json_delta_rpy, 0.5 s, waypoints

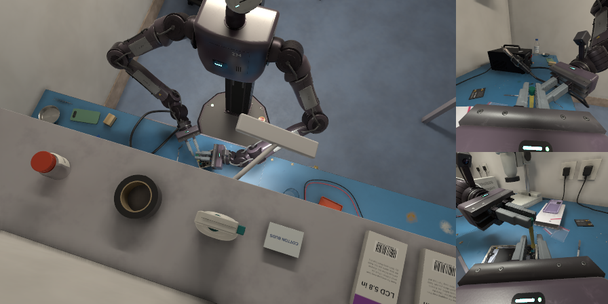R 445 -68 97, 72 62 -33, 65 -76 0, 20. L 464 -45 132, 19 -97 -14, -98 -19 -6, 13. Base. Camera 781 200 1459, -27 -8 -96, -30 95 0

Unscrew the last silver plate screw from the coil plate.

{"right": {"position": {"x": -0.2, "y": 0.9, "z": -0.4}}, "left": {"position": {"x": 0.0, "y": 0.0, "z": 2.0}, "rotation": {"roll": 0.9, "pitch": -0.5, "yaw": 0.0}, "grip": 0.00}, "base": {"forward": 0.0, "left": 0.3, "turn_left": 0.0}}
